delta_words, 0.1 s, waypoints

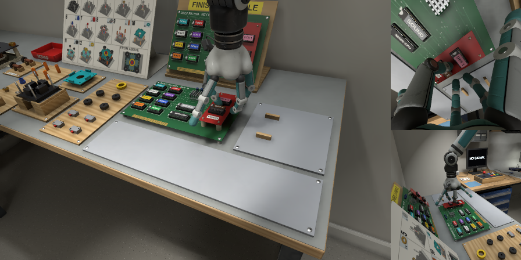R 54 358 523, 0 100 0, 89 0 -46, 30, tips 0 -23 146, 112 -36 130, 14 19 147, -13 19 146, -113 -37 129. Camera 406, -5 64 77, 100 7 0

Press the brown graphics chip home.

R up 2 near 1 tipaway 0t500500500i501500500m500500500r500500500l500500500
